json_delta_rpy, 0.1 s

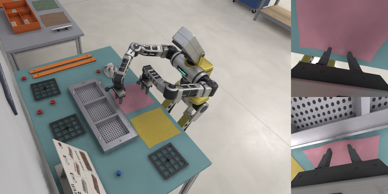R 549 -138 27, -1 0 -100, 1 -100 0, 50. L 323 -134 27, 0 0 -100, 1 -100 0, 50. Base. Camera 1080 845 1267, -43 -54 -73, -84 54 9

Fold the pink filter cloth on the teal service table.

{"right": {"position": {"x": -0.2, "y": -0.1, "z": -1.4}}, "left": {"position": {"x": -0.5, "y": 0.0, "z": -1.6}}}
